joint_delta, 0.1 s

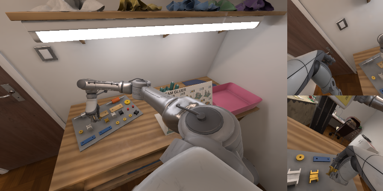R joints 63 32 -54 70 106 -95 -93, 638 -121 82, -2 2 -100, -75 66 3, 13, tips 16 35 134, 26 64 134, 6 64 134, -11 46 61. L joints 82 57 -49 120 69 -99 75, 632 150 438, 0 0 -100, -100 0 0, 104, tips 9 10 133, 25 -112 135, 6 -113 135, -11 -113 131. Torso joints 751. Base. Head -44 41. Camera 117 -59 658, 54 -53 -66, -70 -72 0

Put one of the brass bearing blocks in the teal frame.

R503501502499503495502487t503531486i497487495m499487494r500501499 B500500500
